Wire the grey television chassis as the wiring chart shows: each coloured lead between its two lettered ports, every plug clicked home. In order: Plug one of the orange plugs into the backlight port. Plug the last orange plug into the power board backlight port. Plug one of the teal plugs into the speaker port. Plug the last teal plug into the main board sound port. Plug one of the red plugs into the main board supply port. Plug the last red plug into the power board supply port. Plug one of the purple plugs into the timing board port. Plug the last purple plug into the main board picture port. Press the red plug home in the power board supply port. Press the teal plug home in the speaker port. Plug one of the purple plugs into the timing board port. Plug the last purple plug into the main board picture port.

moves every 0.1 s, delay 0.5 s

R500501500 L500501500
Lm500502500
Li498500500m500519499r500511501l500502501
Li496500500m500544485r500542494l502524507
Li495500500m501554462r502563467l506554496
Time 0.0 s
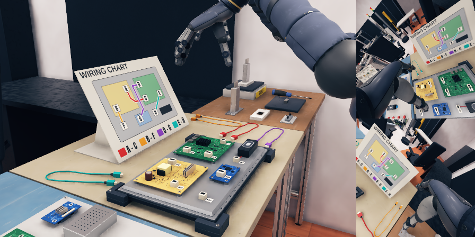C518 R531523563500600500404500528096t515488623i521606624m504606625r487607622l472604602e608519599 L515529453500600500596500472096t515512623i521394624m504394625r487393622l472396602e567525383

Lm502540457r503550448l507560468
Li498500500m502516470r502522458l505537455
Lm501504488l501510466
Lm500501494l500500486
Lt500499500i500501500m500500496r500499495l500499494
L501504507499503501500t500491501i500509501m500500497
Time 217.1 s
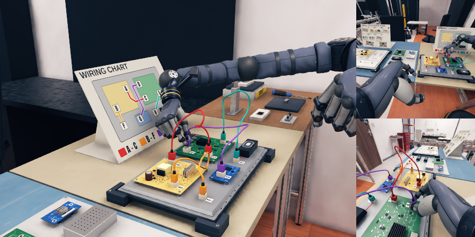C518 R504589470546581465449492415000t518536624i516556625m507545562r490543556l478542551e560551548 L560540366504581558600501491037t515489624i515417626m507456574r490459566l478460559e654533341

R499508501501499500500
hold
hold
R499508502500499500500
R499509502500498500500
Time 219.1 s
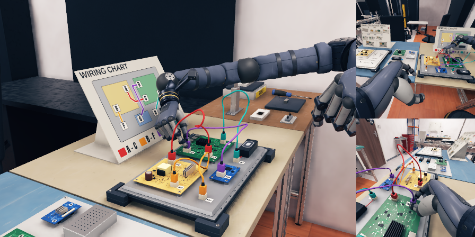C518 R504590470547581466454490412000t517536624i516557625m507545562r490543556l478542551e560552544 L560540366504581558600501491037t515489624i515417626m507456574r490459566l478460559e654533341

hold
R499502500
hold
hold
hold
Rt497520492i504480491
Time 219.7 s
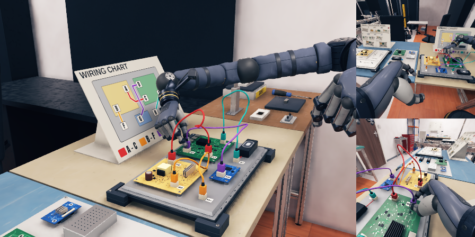C518 R504590470548581466454490412000t517536624i516557625m507545562r490543556l478542551e560552544 L559540366504581558600501491037t515489624i515417626m507456574r490459566l478460559e654533341

R499503501t498509497i501491497
R499504502t500499500i500501500
Rt500498500i500502500
Rt500497500i500503500
R499503501t500496500i500503500
Rt499494500i499507500m500499504r500498504l500499503
Ri499505500
Rm500499507r500498507l501498506
Rt499499500i500501500l500499503
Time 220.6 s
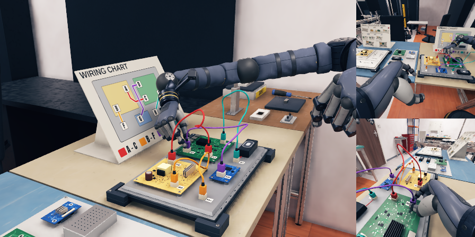C518 R504591470547581466454490412004t517534625i516559625m507545562r490543556l478542551e560552544 L559540366504581558600501491037t515489624i515417626m507456574r490459566l478460559e654533341

Rr500500504l500500503
Rm499500502r500500502l500500502
Rm499500502r500500502
Rm500500502r500500502
R500500500m500500502l501500501
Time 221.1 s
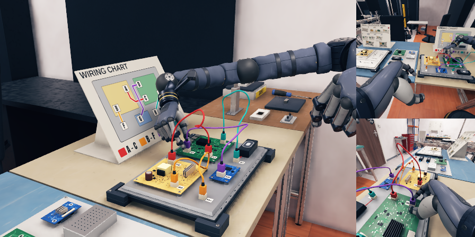C518 R504591470548581466454491412012t516528624i515566625m507544568r490540562l478540556e560552544 L559540366504581558600501491037t515489624i515417626m507456574r490459566l478460559e654533341

Rm500500502
R500500500m500500502
R497492502l500499501
R494481505
R492470506
R492463506
R494458504
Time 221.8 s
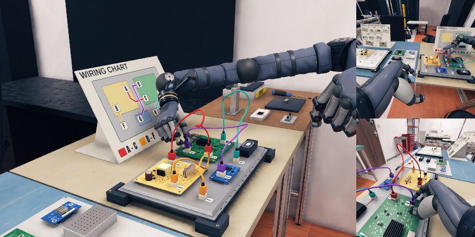C518 R504591470548581466454491412013t515527625i515566625m506543573r490541566l479540559e560552544 L559540366504581558600501491037t515489624i515417626m507456574r490459566l478460559e654533341

R498457502t500498500i500502500
R500456500t500489500i500511500
R500457500t500482500i500518500e499472495 Le499499501
R500465500
R501475500
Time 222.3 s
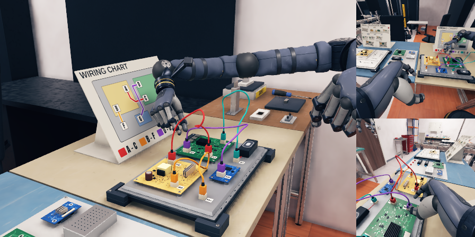C518 R500578473548581466454490412013t515527625i515566625m506543574r490541566l478539560e559546542 L559540366504581558600501491037t515489624i515417626m507456574r490459566l478460559e654533341

R501487500
hold
hold
hold
hold
